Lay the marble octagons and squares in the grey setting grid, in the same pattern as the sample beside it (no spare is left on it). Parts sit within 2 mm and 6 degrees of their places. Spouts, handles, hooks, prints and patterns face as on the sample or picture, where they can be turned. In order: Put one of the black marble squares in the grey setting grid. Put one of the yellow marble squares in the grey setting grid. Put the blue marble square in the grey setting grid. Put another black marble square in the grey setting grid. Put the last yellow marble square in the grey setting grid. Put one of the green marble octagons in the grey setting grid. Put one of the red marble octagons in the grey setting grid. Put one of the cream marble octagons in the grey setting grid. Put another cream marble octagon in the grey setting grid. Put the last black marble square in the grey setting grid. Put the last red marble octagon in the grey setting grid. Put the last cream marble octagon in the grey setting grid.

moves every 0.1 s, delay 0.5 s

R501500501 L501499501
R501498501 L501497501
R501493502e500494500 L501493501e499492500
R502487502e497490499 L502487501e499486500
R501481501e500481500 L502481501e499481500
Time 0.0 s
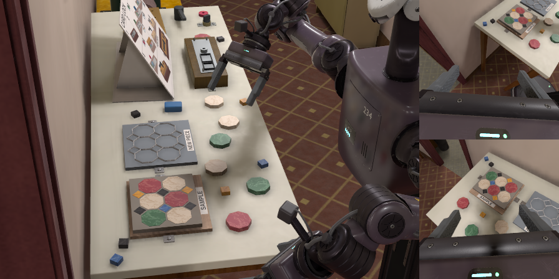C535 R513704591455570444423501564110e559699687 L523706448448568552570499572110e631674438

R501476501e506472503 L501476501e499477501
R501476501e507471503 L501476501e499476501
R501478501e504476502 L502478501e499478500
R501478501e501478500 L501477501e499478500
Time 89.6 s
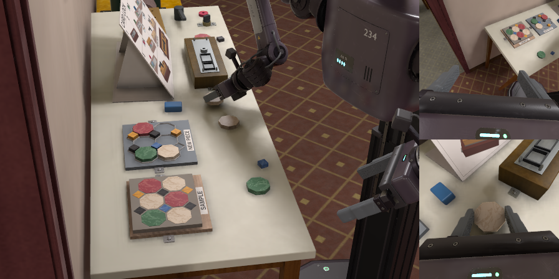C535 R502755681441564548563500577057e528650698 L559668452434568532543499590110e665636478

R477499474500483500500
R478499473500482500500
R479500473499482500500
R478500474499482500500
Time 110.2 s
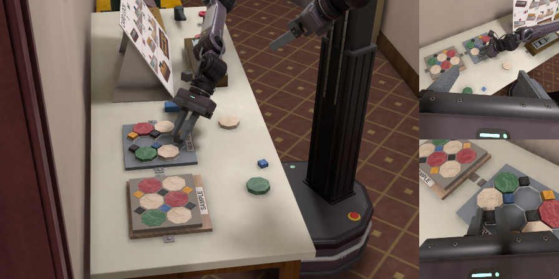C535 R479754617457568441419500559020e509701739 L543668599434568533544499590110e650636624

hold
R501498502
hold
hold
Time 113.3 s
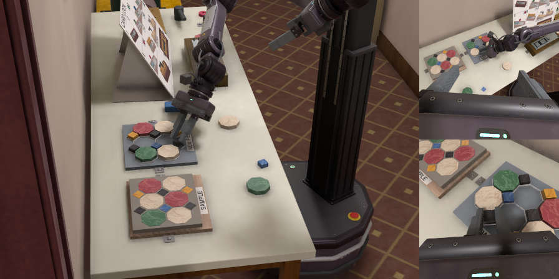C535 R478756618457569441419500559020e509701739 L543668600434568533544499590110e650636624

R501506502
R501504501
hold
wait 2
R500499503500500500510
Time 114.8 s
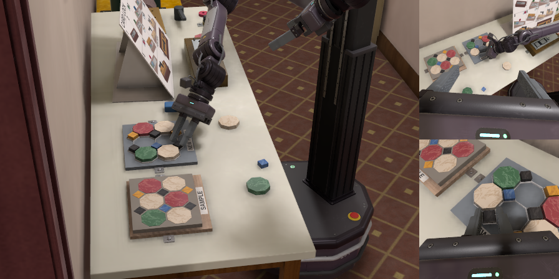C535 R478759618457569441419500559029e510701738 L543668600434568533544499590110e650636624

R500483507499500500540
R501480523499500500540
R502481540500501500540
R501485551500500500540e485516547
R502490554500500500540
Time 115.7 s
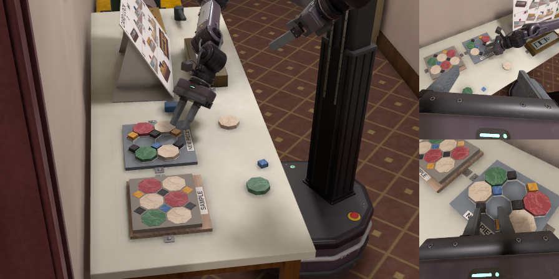C535 R479750633457568441419500559043e502706755 L543668600434568533544499590110e650636624

R502495556
R502495556e504494551
R502496556
R502496555
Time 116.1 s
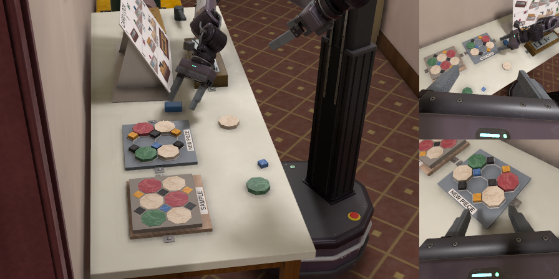C535 R480747657457568441419500559070e499709779 L543668599434568533544499590110e650636624

R502495555
R502496556
R501496556
R502496556
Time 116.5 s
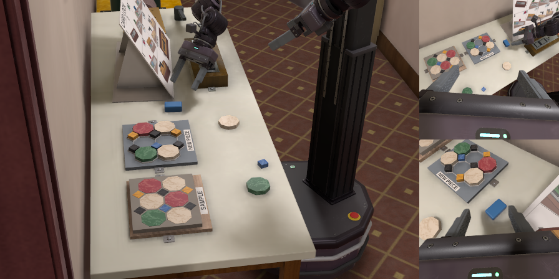C535 R481745682457568441419500559070e500705803 L543668600434568533544499590110e650636624

R502496555
R502495555
R502495555
R502496555
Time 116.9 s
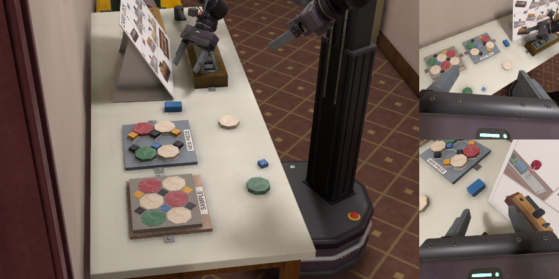C535 R482743706457568441419500559070e503690827 L543668600434568533544499590110e650636624

R502496555500501500500
R502496555500502500500
R502496556499505501500
R502496556498507502500
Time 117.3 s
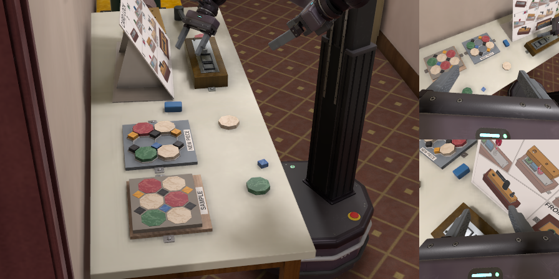C535 R483741731457568441419500559070e509660843 L543668600434568533544499590110e649636624

R504498556498508503500
R507503555498509503500
R513512550498509503500
R518521545498509502500
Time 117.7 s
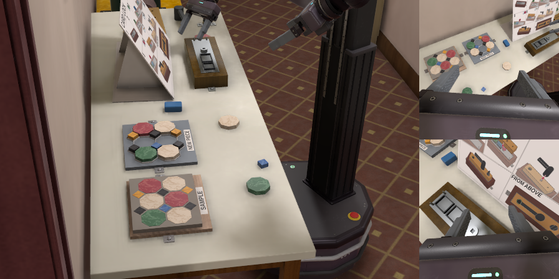C535 R484739755455568442422501562070e516632842 L543668600434568533544499590110e649636624

R517527540498508502500
R513529534498506502500
R507526521
R502520509500502500500
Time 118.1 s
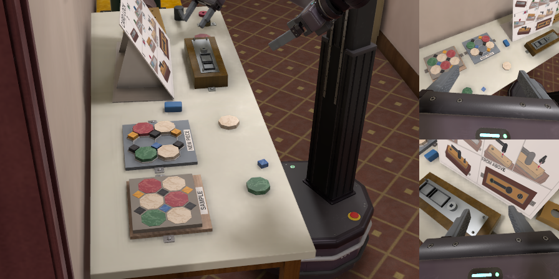C535 R488741778445564447430500572070e518626840 L543668600434568533544499590110e649636624

R501511502500501500500
hold
hold
hold
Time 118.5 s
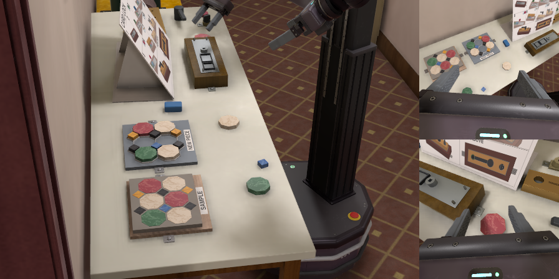C535 R493752793439562450437500577070e514641844 L543668600434568533544499590110e649636624

hold
R500500501
R500503501
R500507500
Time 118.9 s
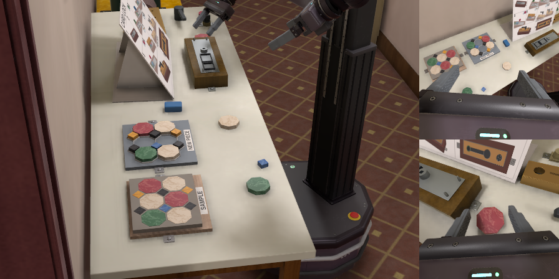C535 R493755793439562450437500578070e514645844 L543668600434568533544499590110e649636624

R500510500
R501510500
R501508501
R501505501
R501503501
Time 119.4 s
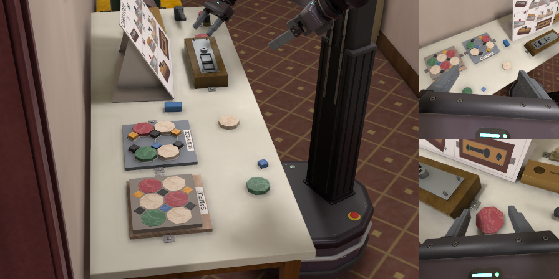C535 R493757793439562450437500578070e514646845 L543668600434568533544499590110e649636624

hold
hold
R501500500500500500478
hold
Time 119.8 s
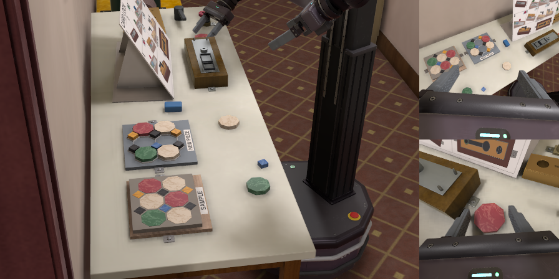C535 R493761793439562450437500578070e514650845 L543668600434568533544499590110e649636624

hold
R500499501
hold
hold
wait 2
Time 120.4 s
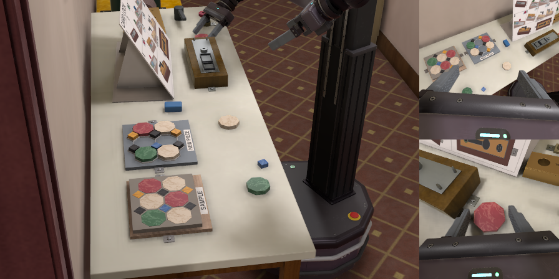C535 R493761793439562450437500578070e514651845 L543668600434568533544499590110e649636624

hold
R501500500
R501500499
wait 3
R501492501
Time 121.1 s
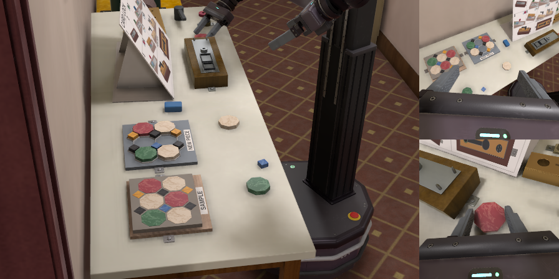C535 R493761793439562450437500578057e514650845 L543668600434568533544499590110e649636624

R501482500
R500468499
R500458495500498500500
R499461480500496500500e509457491
R497470465500494501500
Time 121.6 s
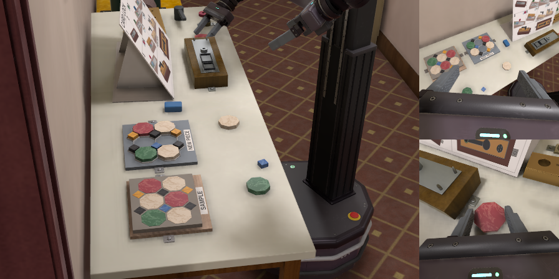C535 R493761793439562450437500578057e514649845 L543668600434568533544499590110e649636624

R494481455499492501500
R494492451499491500500
R495496456500492500500
R496497464500493500500
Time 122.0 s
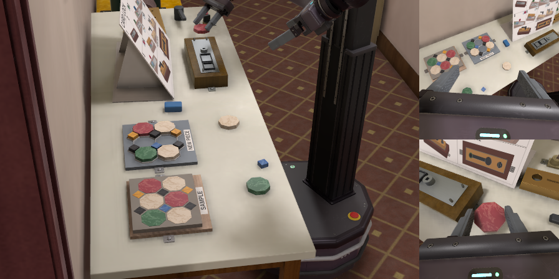C535 R493746791440562450436500577057e516632842 L543668600434568533544499590110e649636624

R496498466499493500500e484507494
R496497460500492500500e479509490
R495497452500491499500e488517498
R494496448500490500500
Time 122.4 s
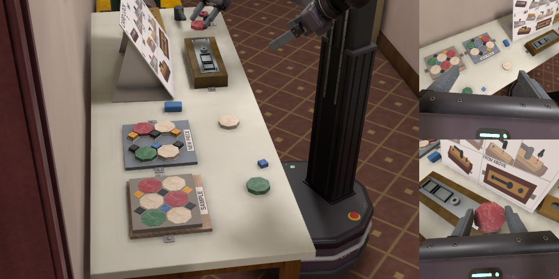C535 R490739770446561443427500569057e517630841 L543668600434568533544499590110e649636624

R494495448500490500500
R494495449499490500500
R494495449500490500500
R493496449500490500500
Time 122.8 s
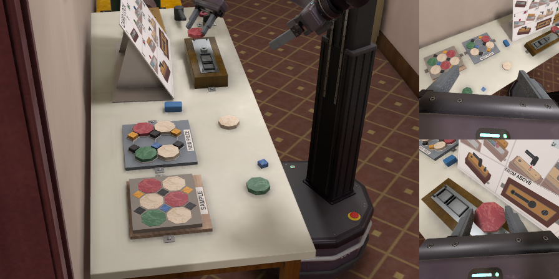C535 R488738752453562437420500559057e511636840 L543668600434568533544499590110e649636624

R493497449500490500500
R494499449500490500500
R495500449500490500500
R496501448500490500500
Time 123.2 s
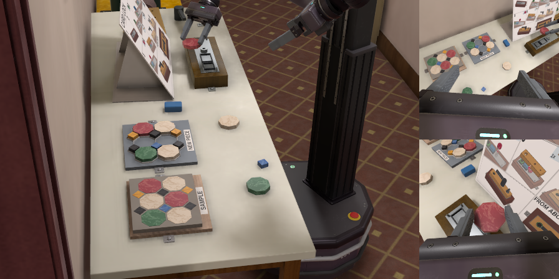C535 R485737728463561430411500546057e509658843 L543668600434568533544499590110e649636624

R496502448500490500500
R496502448500490500500
R496502449500490500500
R495502449500490500500
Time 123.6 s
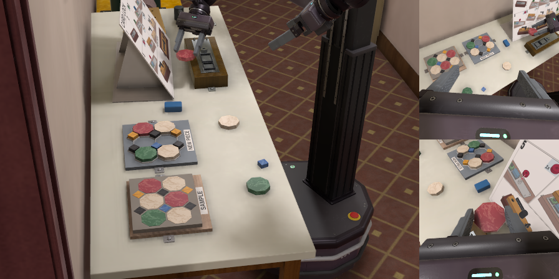C535 R481736705474561425406500533057e506689831 L543668600434568533544499590110e649636624

R494502449500490500500
R494502450500491500500
R494502450500491500500
R494501450499491500500
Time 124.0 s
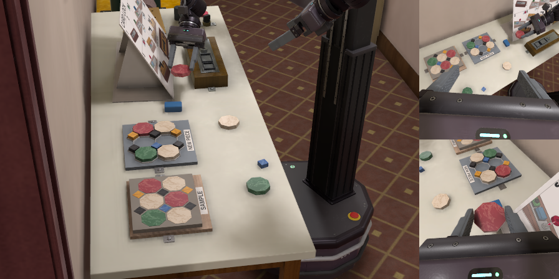C535 R478737681486561422402500518057e499703807 L543668600434568533544499590110e650636624

R493502450499491500500
R493504451500492500500
R493507452500494500500
R494518463500496501500
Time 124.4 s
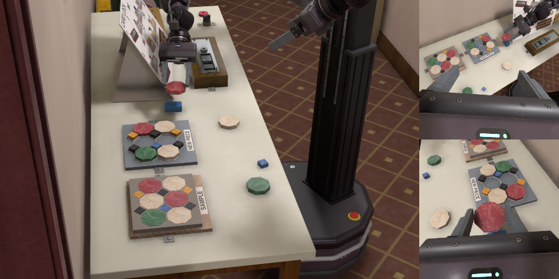C535 R475739657498562421400500502057e494703782 L543668599434568533544499590110e650636624

R496530476500498501500
R497530489e514488468
R498522499
R498511504
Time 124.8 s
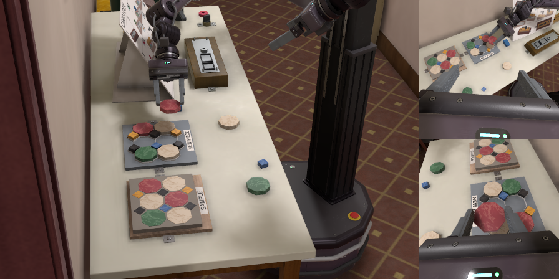C535 R472741634510562422401501488057e494695755 L543668599434568533544499590110e650636624

R500503504499500500500
hold
R502499502
hold
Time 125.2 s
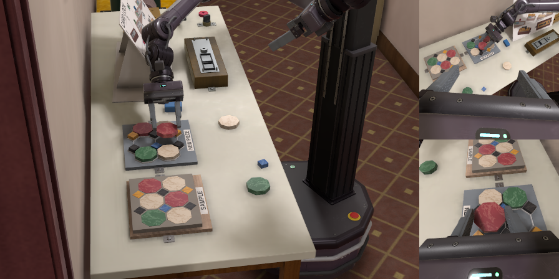C535 R471752623512562422401500485057e499690741 L543668599434568533544499590110e650637624

hold
hold
R501498504
hold
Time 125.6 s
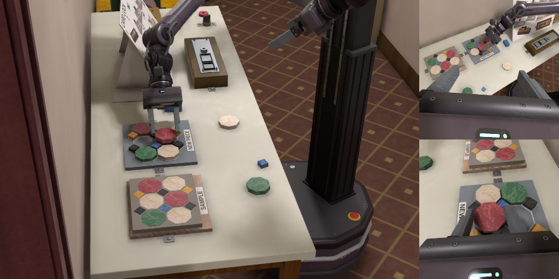C535 R470754623512561422401500485057e499690741 L543668600434568533544499590110e650636624

hold
hold
R502502503
R502506503
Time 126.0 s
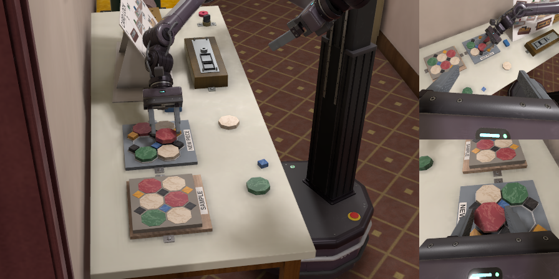C535 R471754623512561422401500485057e499690741 L543668599434568533544499590110e650636624

R502507503
R501505503
R501504503
R501502502
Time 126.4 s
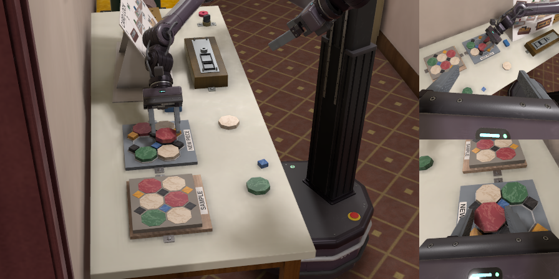C535 R471755624512561422401500485057e499690741 L543668599434568533544499590110e650636624

R502500502
hold
R501499503
hold
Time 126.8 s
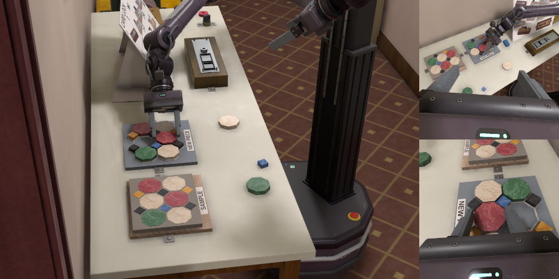C535 R471758624512561422401500485057e501691740 L543668599434568533544499590110e650636624

R501499503500500500510
R501499503500500500509
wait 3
R502498502
hold
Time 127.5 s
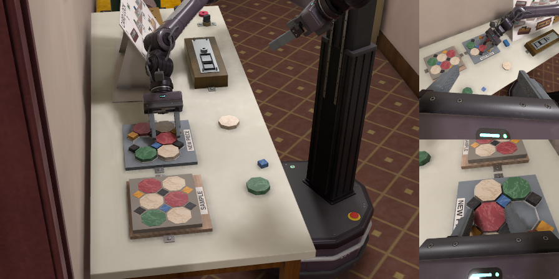C535 R471758624512561422401500485057e501690739 L543668600434568533544499590110e650636624

hold
hold
R502491503
R504485504499500500505
R510484508499503500500
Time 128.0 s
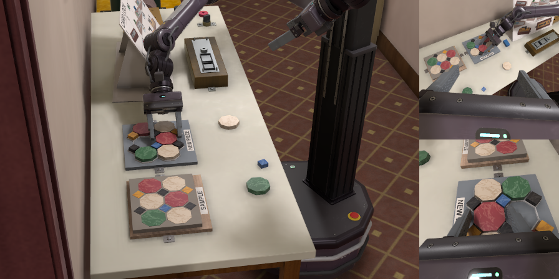C535 R471759624512562422401500485066e501691739 L543668600434568533544499590110e650636624

R517485512499506500500
R521485514499507500500e499524532
R528489518499510500500
R534494522498513500500
R539497524497515501500
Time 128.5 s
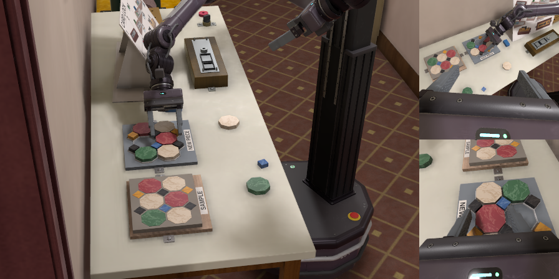C535 R472755624511561422401500486066e498694746 L543668599434568533544499590110e650636624

R542498525497517501500
R542498526497517500500
R542500526497517500500
R540504525498515500500
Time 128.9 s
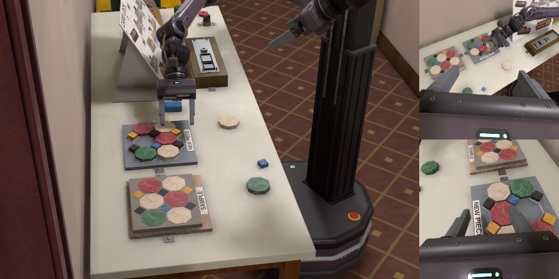C535 R482750631500560420400500500071e499706764 L543668600434568533544499590110e650636624

R537507524498512500500e511509507
R527509517498508501500e508506502
R515511510
R505508504
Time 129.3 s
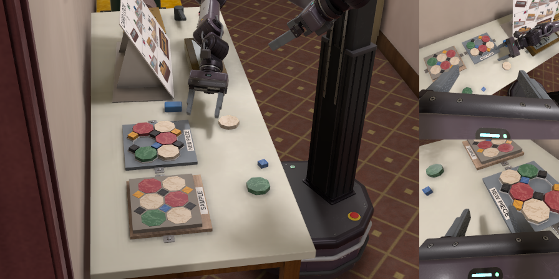C535 R500749642478557421403499526071e506715777 L543668600434568533544499590110e650636624

R500503502500500500500
hold
R500499501
hold
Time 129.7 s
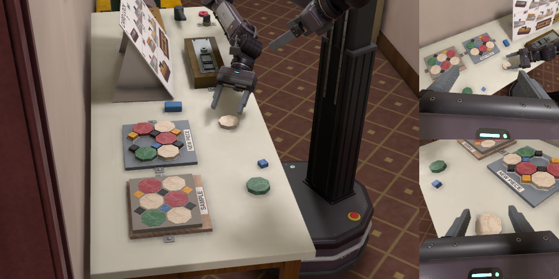C535 R515753651466555424409500540071e509718780 L543668600434568533544499590110e649636624

hold
R500499500
hold
R499499500
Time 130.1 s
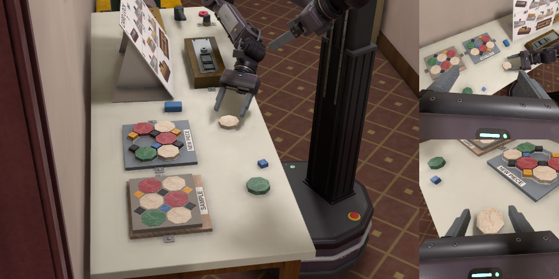C535 R515755651466555424409500541071e509718780 L543668600434568533544499590110e650636624

hold
hold
R501504502
R501509502500499500500
R501510501
